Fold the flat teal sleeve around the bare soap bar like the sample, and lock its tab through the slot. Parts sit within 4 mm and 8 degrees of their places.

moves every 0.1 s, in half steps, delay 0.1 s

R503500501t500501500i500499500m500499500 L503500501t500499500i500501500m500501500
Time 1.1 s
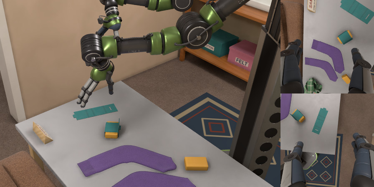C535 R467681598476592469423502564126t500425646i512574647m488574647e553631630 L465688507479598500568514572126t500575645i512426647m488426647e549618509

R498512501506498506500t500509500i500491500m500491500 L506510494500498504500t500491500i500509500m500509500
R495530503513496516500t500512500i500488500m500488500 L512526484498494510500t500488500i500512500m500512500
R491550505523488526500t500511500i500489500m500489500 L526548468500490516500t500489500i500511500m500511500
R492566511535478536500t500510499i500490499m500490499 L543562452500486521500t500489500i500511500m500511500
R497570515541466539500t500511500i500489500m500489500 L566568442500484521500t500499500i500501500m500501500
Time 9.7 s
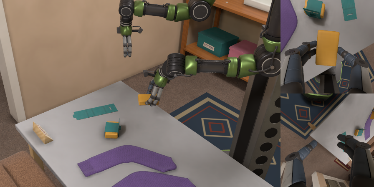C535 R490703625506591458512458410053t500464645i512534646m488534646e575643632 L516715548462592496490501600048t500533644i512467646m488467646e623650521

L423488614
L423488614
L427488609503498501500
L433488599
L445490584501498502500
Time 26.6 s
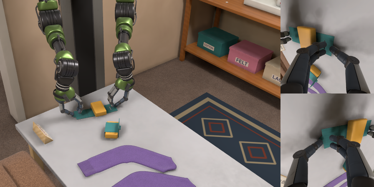C535 R434740552535593515585462536017t500479647i512514646m488514646e398664628 L478741570456588482581547534008t500515647i512490646m488490647e487663658

R515458503509500479500t500507498 L495468496486500537500t500494498
R522456507510500476500t500509497 L490468494482500543500t500493498
R528460510510500476500t500509497 L485474492480500547500t500492497
R536466512510500476500t500510497 L478478489480500547500t500491497
R537474514510500476500 L480486488484500538500
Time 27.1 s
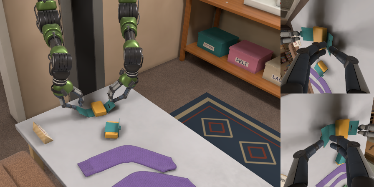C535 R438730553547586519579449533010t500486644i512514646m488514646e396665628 L475734569435571473566570528001t500508644i512490647m488490647e491665663

R539478513510500476500t500503500 L484490491489500526500
R536484512509500479500t500500501 L497486495495500512500t500501501
R534486513508500482500t500498501 L508486502500500500500t500503501
R531492511508500485500t500497501 L514498504505500488500t500503501
R523496508506500486500t500496501 L514518506509500479500t500504501
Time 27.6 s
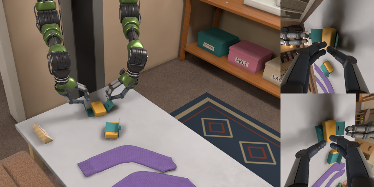C535 R444727556558578524572437530008t500489644i512514646m488514646e396665628 L474731568429564470559577525000t500507644i512490647m488490647e492666664

R495496496507500487500t500496501 L515536503513500473500
R466494484505500488500t500497501 L518546504514500467500
R434500470t500497501 L515548503513500466500
R416512461t500499501 L511546503513500466500
R413532460 L505538502514500470500
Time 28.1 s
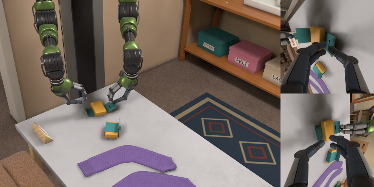C535 R440726554564572527567431528013t500484645i512514646m488514646e394665627 L477738570443578476572562530003t500510645i512490647m488490647e490665661

R422550465 L502530499510500476500
R444564476 L501524497508500485500
R467566486 L502520499
R487556493
R499542498
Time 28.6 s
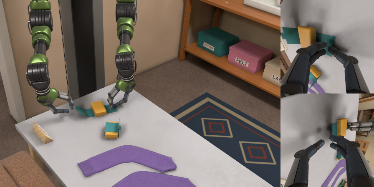C535 R427736549564572527566430528013t500484646i512514646m488514646e389662621 L477743570454587481580550534003t500510645i512490647m488490647e487663657

R504526498 L500506500t500502501
Lt500503502
Lt500504502
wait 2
Lt500505502
hold
